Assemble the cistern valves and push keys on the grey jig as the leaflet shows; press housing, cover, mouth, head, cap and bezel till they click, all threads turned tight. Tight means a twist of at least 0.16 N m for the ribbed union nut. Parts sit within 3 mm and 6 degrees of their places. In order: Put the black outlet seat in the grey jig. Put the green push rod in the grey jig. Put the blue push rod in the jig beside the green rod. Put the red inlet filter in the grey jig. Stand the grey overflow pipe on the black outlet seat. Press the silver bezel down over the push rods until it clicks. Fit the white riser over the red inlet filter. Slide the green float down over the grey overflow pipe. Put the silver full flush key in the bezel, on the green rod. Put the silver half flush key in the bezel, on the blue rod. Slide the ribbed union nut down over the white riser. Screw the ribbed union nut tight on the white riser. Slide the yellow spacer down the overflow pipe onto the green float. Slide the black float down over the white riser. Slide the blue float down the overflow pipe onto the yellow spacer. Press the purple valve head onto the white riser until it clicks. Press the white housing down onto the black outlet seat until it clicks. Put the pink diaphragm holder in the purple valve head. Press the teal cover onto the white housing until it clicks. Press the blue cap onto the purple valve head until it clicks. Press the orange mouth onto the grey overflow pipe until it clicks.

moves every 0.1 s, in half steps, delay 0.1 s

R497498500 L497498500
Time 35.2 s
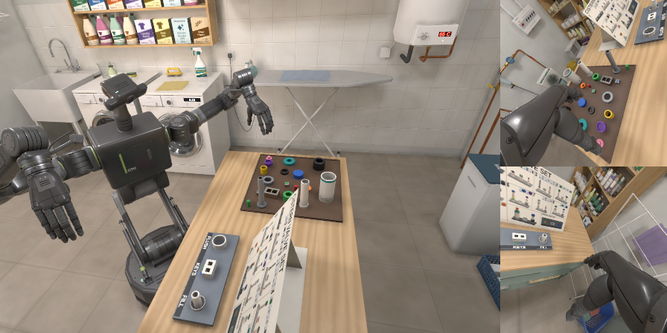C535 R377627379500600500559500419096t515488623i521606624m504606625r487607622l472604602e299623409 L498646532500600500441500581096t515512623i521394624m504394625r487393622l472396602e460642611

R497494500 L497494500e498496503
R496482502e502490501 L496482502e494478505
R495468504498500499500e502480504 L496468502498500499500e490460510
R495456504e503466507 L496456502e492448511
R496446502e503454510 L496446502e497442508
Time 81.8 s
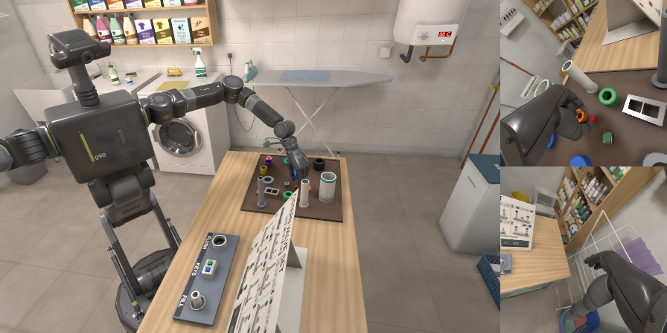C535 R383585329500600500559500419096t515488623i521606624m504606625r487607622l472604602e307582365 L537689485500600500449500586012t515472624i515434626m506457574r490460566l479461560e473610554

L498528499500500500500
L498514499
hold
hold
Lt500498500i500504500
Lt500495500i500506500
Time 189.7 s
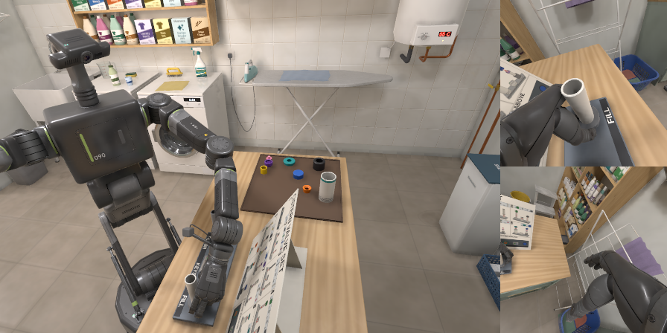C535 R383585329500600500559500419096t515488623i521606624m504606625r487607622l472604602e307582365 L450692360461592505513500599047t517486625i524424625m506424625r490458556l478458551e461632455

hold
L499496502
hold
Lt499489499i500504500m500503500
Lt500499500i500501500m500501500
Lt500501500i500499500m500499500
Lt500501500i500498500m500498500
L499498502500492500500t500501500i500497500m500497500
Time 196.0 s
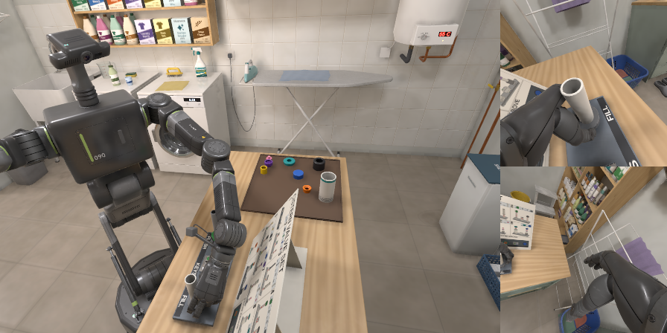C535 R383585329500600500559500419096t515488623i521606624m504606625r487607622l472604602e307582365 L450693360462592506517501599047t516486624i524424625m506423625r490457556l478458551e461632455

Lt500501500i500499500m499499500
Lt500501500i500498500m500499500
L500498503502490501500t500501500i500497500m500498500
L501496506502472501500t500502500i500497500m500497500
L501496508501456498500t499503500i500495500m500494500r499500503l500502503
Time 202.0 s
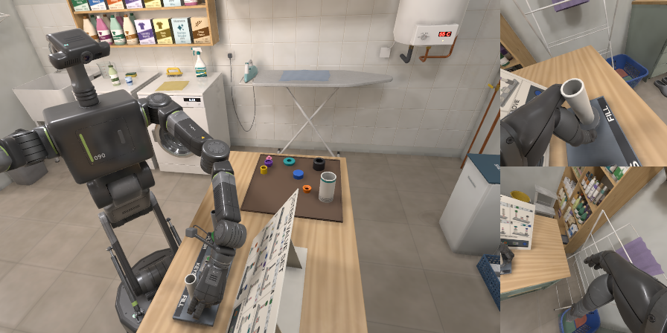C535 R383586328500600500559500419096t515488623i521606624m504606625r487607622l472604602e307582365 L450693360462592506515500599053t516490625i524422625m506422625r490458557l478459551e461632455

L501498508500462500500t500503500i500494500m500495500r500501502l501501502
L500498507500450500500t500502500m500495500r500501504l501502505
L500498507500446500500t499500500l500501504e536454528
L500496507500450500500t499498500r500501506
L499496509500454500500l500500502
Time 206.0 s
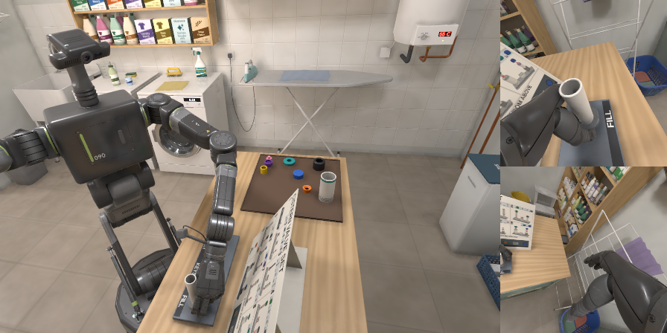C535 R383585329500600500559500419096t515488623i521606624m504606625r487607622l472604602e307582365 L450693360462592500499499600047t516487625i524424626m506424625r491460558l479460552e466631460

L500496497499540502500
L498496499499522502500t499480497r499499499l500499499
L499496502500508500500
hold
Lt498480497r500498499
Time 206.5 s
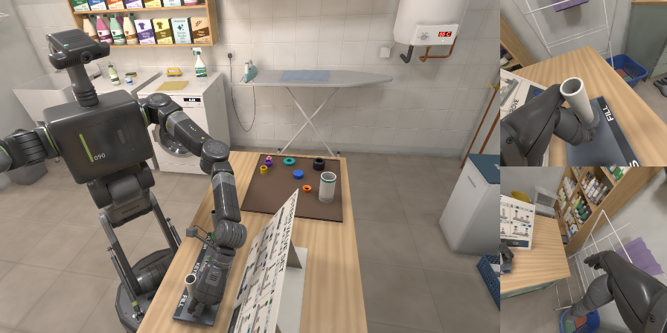C535 R383585329500600500559500419096t515488623i521606624m504606625r487607622l472604602e307582365 L450693360462592507517500598047t516487625i524424626m506424625r490458556l478458551e460633455

Lt499485498i499505499m500504499r500499499
Lt500495500i500502500m500501500r500501500
Lt500501500i500499500m500499500r500501501
Lt500501500i500499500m500499500
L499496502500496500500t500501500i500498500m500498500
L500496503500482500500t500501500i500497500m500497500
L501498506500466500500t500504500i500493500m500494500r500500501l500501501
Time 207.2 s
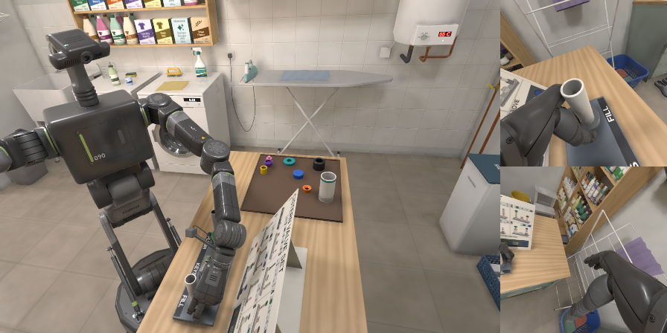C535 R383586328500600500559500419096t515488623i521606624m504606625r487607622l472604602e307582365 L450693359461592505513500599054t516491625i524422626m506422625r490459557l478458551e462633456

L501498508500452500500t499502500r500501504
L499498509500446500500m500496500l501502505
L499496509500446500500t499498500l501501503e530450519
L497498508500450500500r500499504l501502504e519452508
L497498508499452502500l501502503e511476508
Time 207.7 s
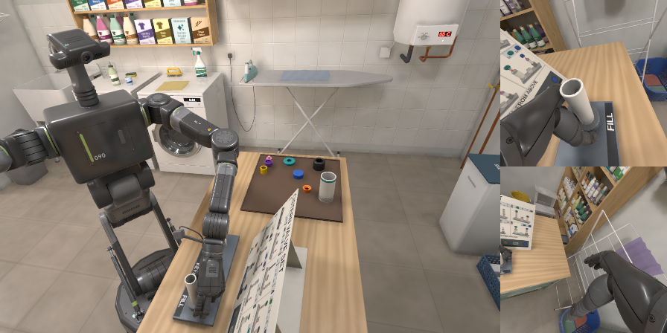C535 R383585329500600500559500419096t515488623i521606624m504606625r487607622l472604602e307582365 L450693360464592489470500595060t515492625i524416626m506416625r490460562l479460555e471624463

L497500508500450503500r500499503e506500509
L497498508502440501500r500500502l500500502e499530509
L497498508500426500500e487546501
L498496506498412499500r500501501
L495496504498398499500r500501501l500499501
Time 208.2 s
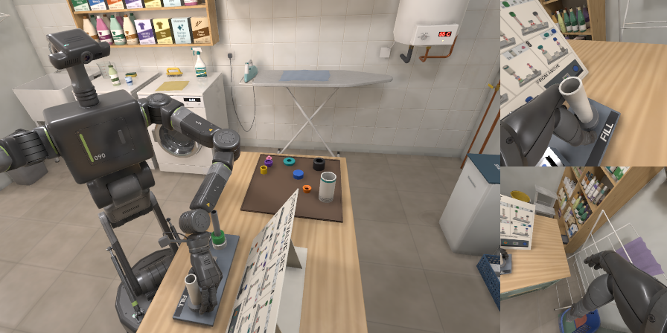C535 R383585329500600500559500419096t515488623i521606624m504606625r487607622l472604602e307582365 L450693361474592471424499565060t515491625i524416626m506416625r490459565l479462559e469630464

L492498504498394499500e436534435
L492498504500400500500e428522429
L494496505501422498500
L495498507503456500500
hold
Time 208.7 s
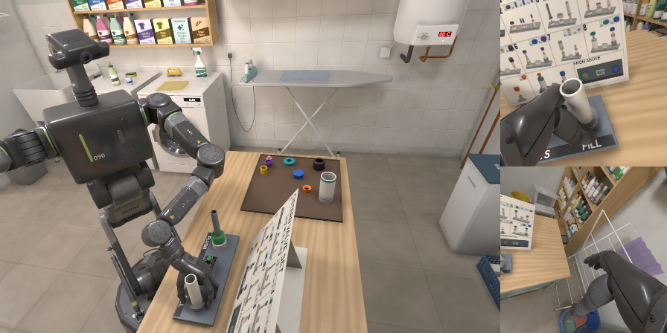C535 R383586328500600500559500419096t515488623i521606624m504606625r487607622l472604602e307582365 L449692361500592461400500499060t515491625i524416626m506416625r490460566l479461559e455636451

hold
hold
hold
hold
Lt500497500i500504500m501504500
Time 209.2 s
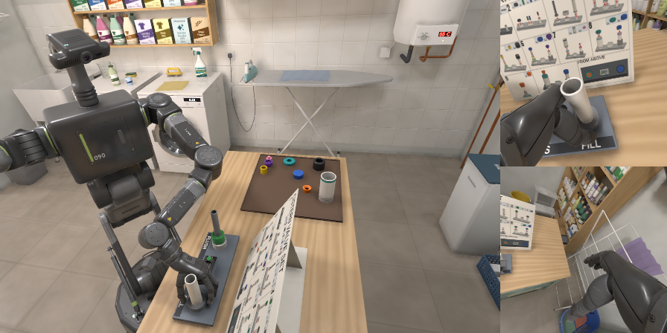C535 R383585328500600500559500419096t515488623i521606624m504606625r487607622l472604602e307582365 L449693361501592461400500498060t515491625i524416626m506416625r490460566l479461559e455636451

Lt500496500i500505500m501505500
Li500505500m500505500
L502498501498506499500t500496500i500505500m500505500
L503498500498532499500t500496500i500505500m499500500
L506498499500562500500t500496500i500505500m500499500
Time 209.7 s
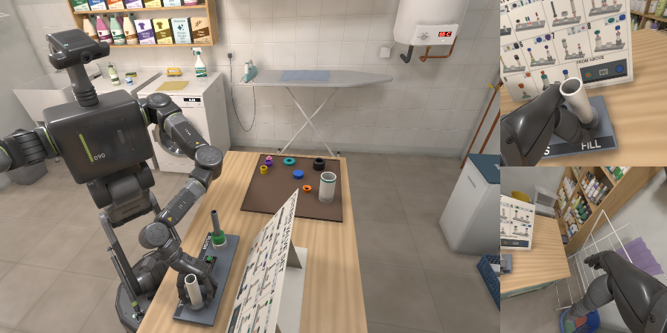C535 R383585328500600500559500419096t515488623i521606624m504606625r487607622l472604602e307582365 L449693361498592461400500505050t515486625i524422626m506421625r490460566l479461559e457636453

L507498500499590502500t500495499i499503499m500503499e569478562
L507498500499602502500t500488498i499505499m500507498r500500497l500500498
L507498500499600502500t501483497i499508499m500509498l501500497
L506498499500592500500r500500497e534464529
L507498497500578500500t500483498i499510499m500509499r500500497l501499497
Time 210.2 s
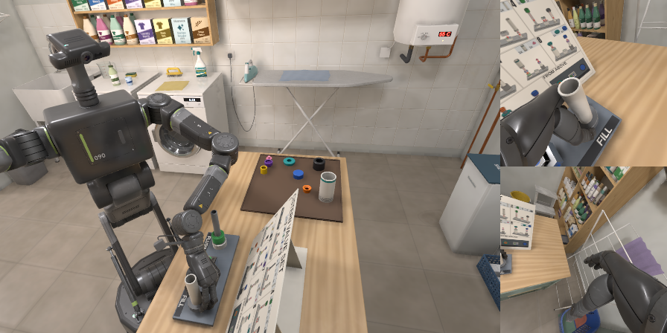C535 R383585329500600500559500419096t515488623i521606624m504606625r487607622l472604602e307583365 L449693361471592475435499576047t516485624i524423625m506422625r490460563l479461557e470629465

L505498496499564502500t499483497r500500497
L505496496499556502500r500500497l500500498
L505496496498550499500r500500497l500500498
L505496496498550499500
L505496496499552502500i499507499r500499498l500499498
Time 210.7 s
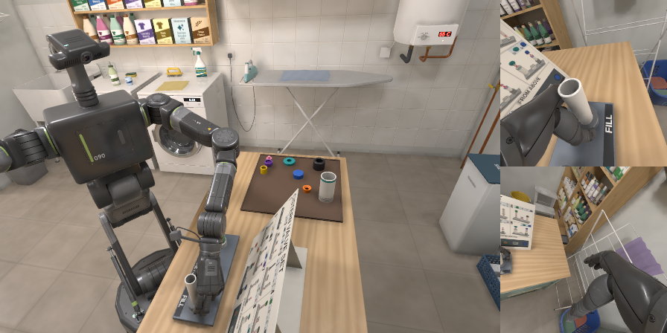C535 R383585329500600500559500419096t515488623i521606624m504606625r487607622l472604602e307583365 L450693360463592492478500598047t516487624i524425625m506424625r490460559l479460553e470628463

L505496496499554502500
L503496495499552502500
L502496497500546500500t498481497m500506498r499499499l500499499
L501496498499528502500
hold
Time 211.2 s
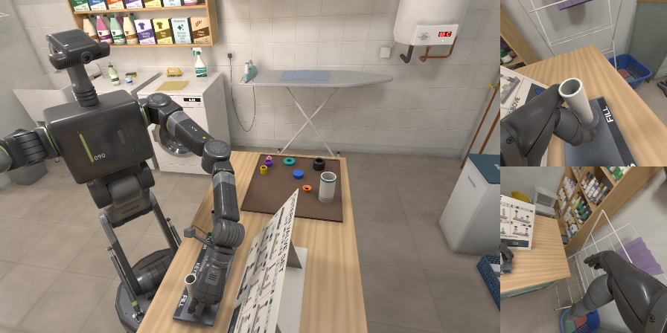C535 R383585328500600500559500419096t515488623i521606624m504606625r487607622l472604602e307583365 L449693360462592507517500598047t517487624i524425625m506425625r490459557l478459552e460634455

Li500506499r500499499
hold
L500498503
hold
hold
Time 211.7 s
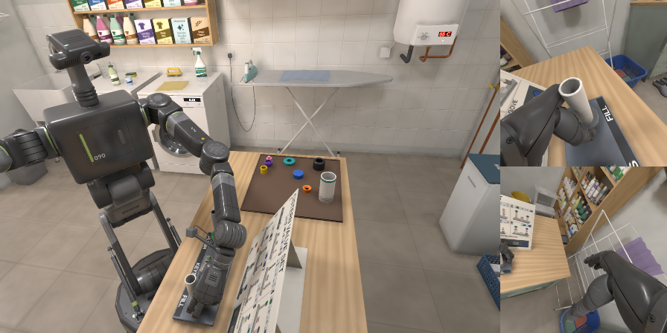C535 R383585328500600500559500419096t515488623i521606624m504606625r487607622l472604602e307583365 L449693360461592507518500598047t516487624i524425625m507424625r490458556l478458551e460634455

Lt497480497r500499499
hold
Lt498490499i500503499m500503499
L503496500t501500500i500501500m500501500r500501500
Lt501501500i500499500m500499500
L503496500t500501500i500498500m500498500
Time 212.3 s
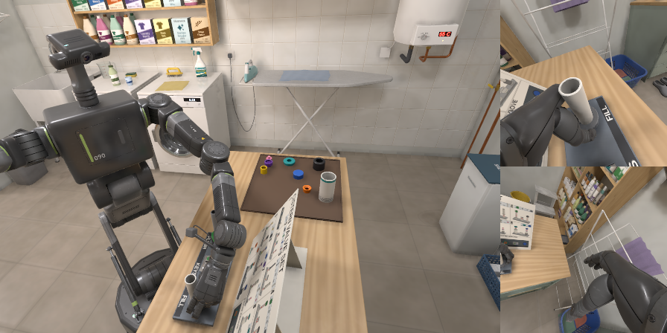C535 R383585328500600500559500419096t515488623i521606624m504606625r487607622l472604602e307583365 L450693360461592507518500598049t517488624i525424625m507424625r490458556l478458551e460634454

L502496501500490500500t499501500i500497500m500497500
L502496504500474500500t499502500i500497500m500497500
L501496508500458500500t498503500i499493500m500495500r500502502l500502502
L500496510500448500500t498502500r500501506l501503503
L499496509500444500500t499500500r500500505l501502505
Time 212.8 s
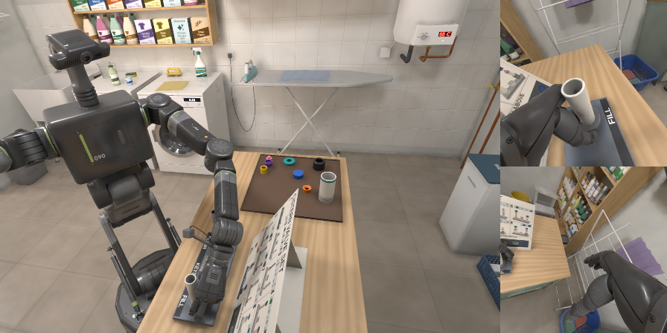C535 R383585328500600500559500419096t515488623i521606624m504606625r487607622l472604602e307583365 L450693360461592499498500600059t516492624i524418625m507418625r490459557l478460552e467632462

L497498508500446500500t499498500i500499500r500500504
L495498507499450502500m500499500l500500503
L495500507499448502500r500500502e509490509
L495500507502442501500t500499500r500500502l500500502e499522509
L497498508502430501500r500500502e488548506
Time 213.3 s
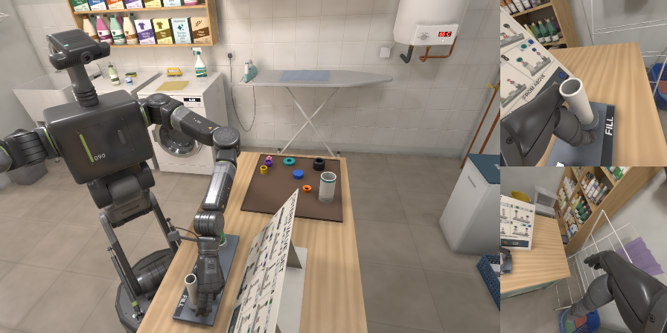C535 R383585328500600500559500419096t515488623i521606624m504606625r487607622l472604602e307583365 L450693361466592482453500589060t515491624i524416625m507416625r490460563l479461557e471627466

L498496506500418500500r500500502l500500502e477550491
L497496505498402499500r500500502
L494496505498392499500e440536443
L492496504498398499500e430524433
L493498503500414497500e427516433
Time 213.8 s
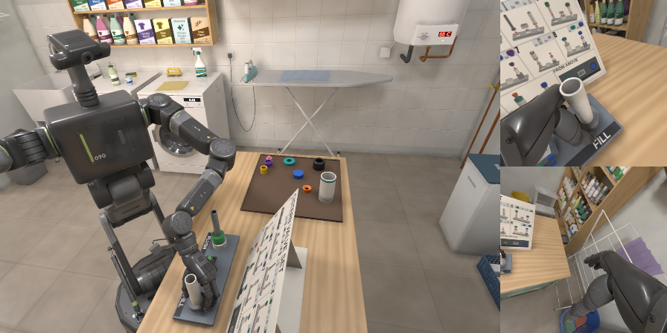C535 R383585329500600500559500419096t515488623i521606624m504606625r487607622l472604602e307582365 L450693361488592462405499530059t515491624i524416625m507416625r490460566l478461560e461637457

L495500504501446498500
hold
hold
hold
hold
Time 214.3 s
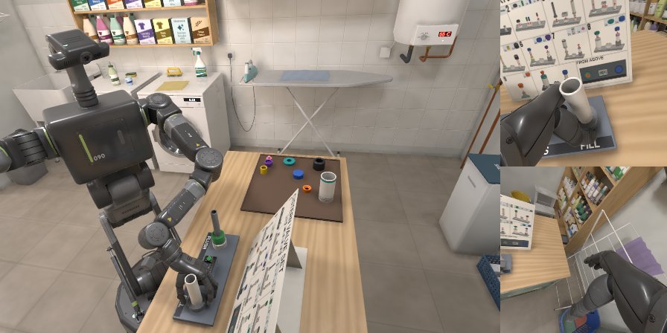C535 R383585328500600500559500419096t515488623i521606624m504606625r487607622l472604602e307582365 L449693361501592460400500499059t515491624i524416625m507416625r490460566l478461560e455639452

hold
hold
Le503480492
Le506458485
Le507446480
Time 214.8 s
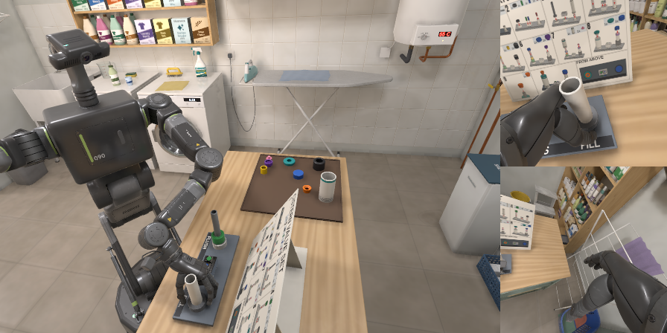C535 R383585328500600500559500419096t515488623i521606624m504606625r487607622l472604602e307582365 L449693361501592461400500499059t515491624i524416625m507416625r490460566l478461560e455635451

Le504446481
Le500448480
Le495446479
Le494456484
hold
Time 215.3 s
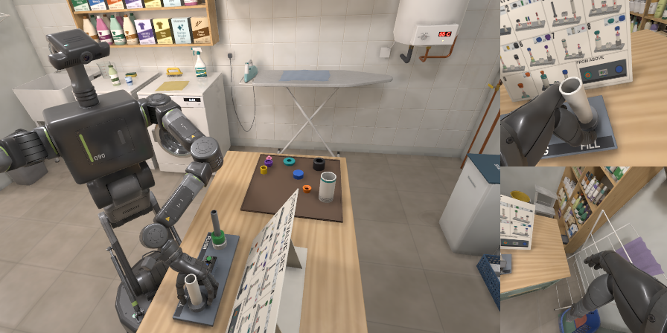C535 R383585328500600500559500419096t515488623i521606624m504606625r487607622l472604602e307582365 L449693361501592460400501499059t515491624i524416625m507416625r490460566l478461560e456622446

hold
hold
hold
L500498503500498500500t500495500i500505500m500505500
L500498503
Li500505500m500505500
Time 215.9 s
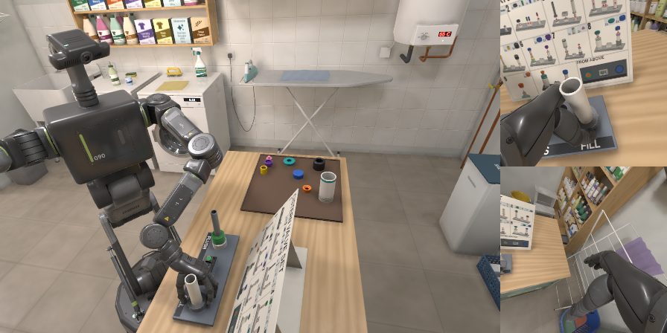C535 R383585328500600500559500419096t515488623i521606624m504606625r487607622l472604602e307582365 L449693361501592461400500498052t515487625i524420625m507420625r490460566l478461560e455621446

L500498503500506500500t500496500i500505500m500505500
L503498502500530500500t500496500i500505500m500499500
L506498502500558500500t500497500i500501500m500501500e547482538
L507498500500584500500t500491499i499504499m500504499r500500498l501499498
L507498500502600501500t500484498i499507499m499508499r500500497e560474560
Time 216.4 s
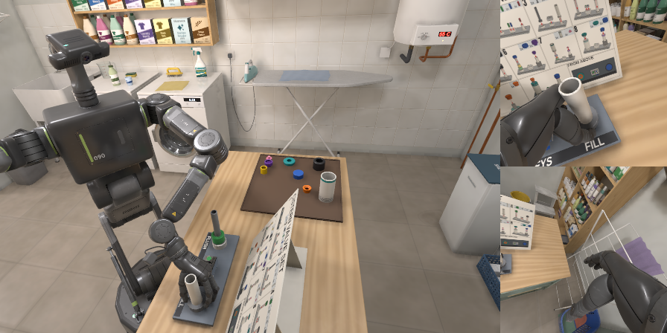C535 R383585328500600500559500419096t515488623i521606624m504606625r487607622l472604602e307582365 L449693361488592463405500533049t516486625i524423625m507421625r490460566l479461559e463618453

L507498500502600501500t500483497l501500497
L506498499499592502500t500482497i499509499m500509498r500500497l500500497e526464526
L506498499499576502500t500482497r500500497
L506498499499556502500r500500497l500500498
L506498499498540499500t499482497r500500497l501499498e494486491
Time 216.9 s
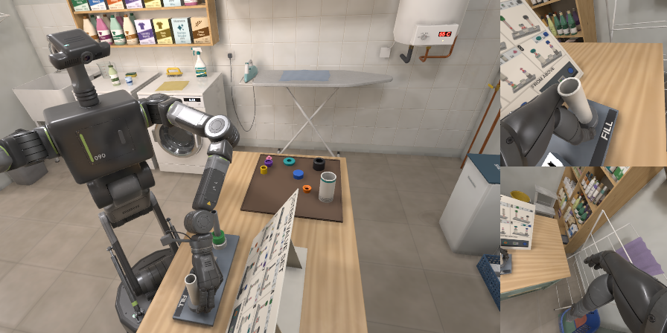C535 R383585328500600500559500419096t515488623i521606624m504606625r487607622l472604602e307583365 L449693361466592481450499587047t516484625i524423625m507422625r490460561l479460555e469610458

L506496499498530499500e500508500
L504496498499526502500r500499497l500499498
L504496498500530500500
L504496498500536500500
L505496496500544500500i500507499r499499499l500499498
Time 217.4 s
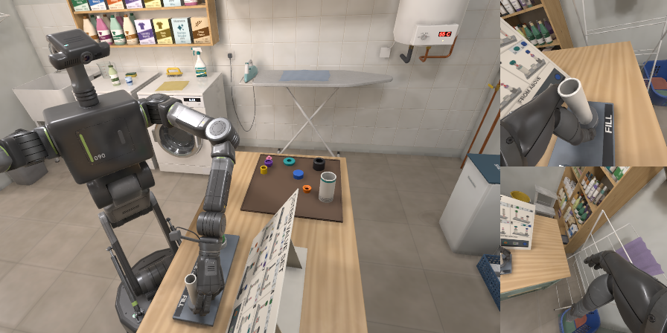C535 R383585329500600500559500419096t515488623i521606624m504606625r487607622l472604602e307583365 L449693360463592491476499597047t516486625i523424625m506423625r491459557l479459552e469618460

L505498496499552502500
L505498496499554502500
L502496497499550502500t498480496m500506499r500499499
L502496497499534502500
L503496500497516500500
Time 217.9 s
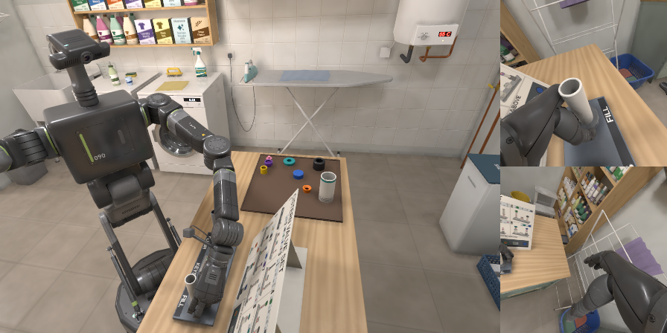C535 R383585328500600500559500419096t515488623i521606624m504606625r487607622l472604602e307583365 L449693360462592507516499599047t517486625i524425625m507424625r490458556l478458551e461630454

hold
Lt496480497
L503496500
L500498503500500500500
hold
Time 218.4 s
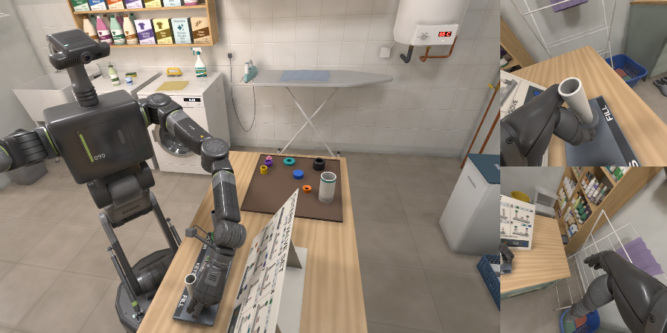C535 R383585329500600500559500419096t515488623i521606624m504606625r487607622l472604602e307583365 L449693360462592507518500598047t516486625i524425625m507423625r490457556l478458551e461630454

hold
hold
L503498500t499485498i499505499m500505499
L504496498t499495500i500502500m500502500
Lt500501500i500499500m500499500
L504496501500496500500i500498500m500498500
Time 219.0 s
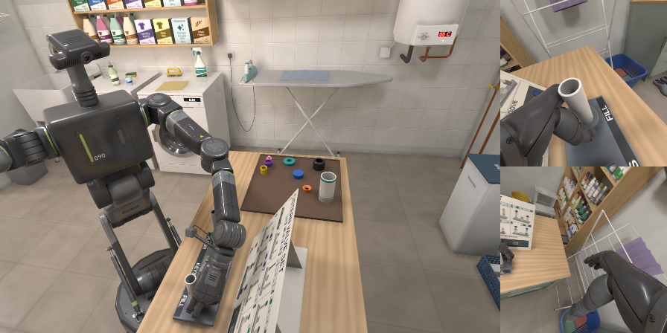C535 R383585329500600500559500419096t515488623i521606624m504606625r487607622l472604602e307583365 L450693360462592507518500598049t516488625i525425625m507423625r490457556l478458551e461630454

L503498502500482500500t499501500i500498500m500497500
L502498504500466500500t499501500i500497500m500497500
L500496507500452500500t499503500i500493500m500495500r500501501l500501501
L499496509499446502500r500503503e537450527
L497498508499450502500i499496500m499497500r500502506l500501504
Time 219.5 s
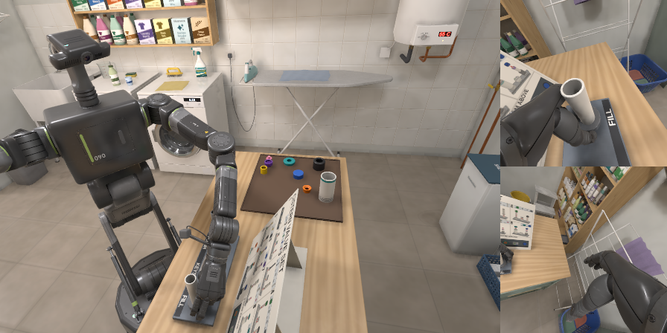C535 R383585329500600500559500419096t515488623i521606624m504606625r487607622l472604602e307583365 L450693360462592496488500599059t515492625i525417625m507417625r490459557l478459551e469624461

L498498506499456502500t500499500l500501503
L498498506499462502500l501501506e499440487
L498496506502466501500r500500502e497460490
L497498508502464501500t500499500r500500502l501501504e502494501
L497498505500460500500r500500502l500500502
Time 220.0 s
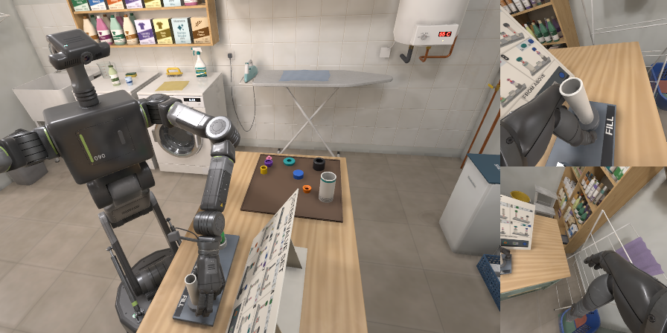C535 R383585328500600500559500419096t515488623i521606624m504606625r487607622l472604602e307583365 L450693361465592484456499590060t515491625i524416625m506416625r490460563l479461558e470613460

L497500508500444500500r500500502
L498496506500426500500r500500502l500500501
L498496506498410499500
L495496504498400499500
L491498506498400499500e440530440
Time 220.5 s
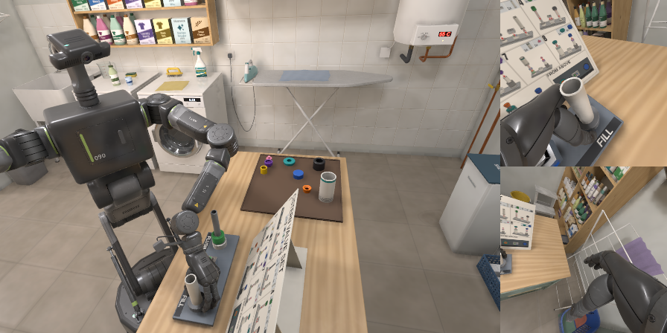C535 R383585329500600500559500419096t515488623i521606624m504606625r487607622l472604602e307583365 L450693361482592465411500545059t515491625i524416625m506416625r490460566l479461560e466622457

L492498504500410500500e432522434
L492498504500432500500e441516448
L495500504500462500500
hold
hold
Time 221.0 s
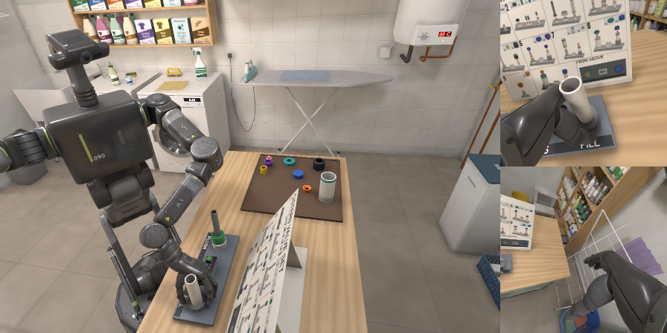C535 R383586328500600500559500419096t515488623i521606624m504606625r487607622l472604602e307582365 L449693361501592460400500498059t515491625i524416625m506416625r490460566l479461560e456625448

hold
Lt500499500i500502500m500502500
Lt500496500i500505500m500505500
hold
L500496503500504500500t500496500i500505500m500505500
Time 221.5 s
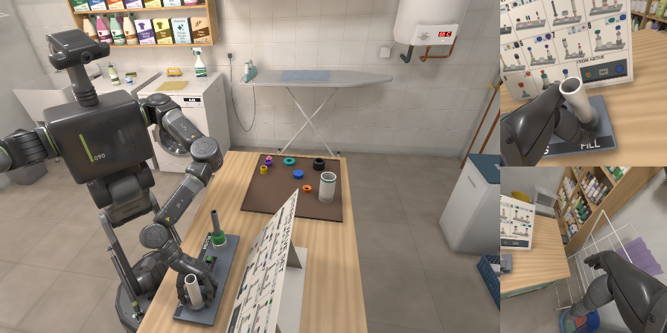C535 R383585328500600500559500419096t515488623i521606624m504606625r487607622l472604602e307582365 L449693361501592461400500498053t515488625i524420625m506420625r490460566l479461560e456625447

L505496503502528501500t500496500i500501500m500501500
L506498502502558501500t500496500i500499500m500499500
L509498501500584500500t500500499i500501500m500501500e563478557
L509498501500596500500t500494499i500504500m500505499r500500499l500500499e560472560
L510498500500602500500t500487498i500507499m500508498r500500497l501500497e548470549
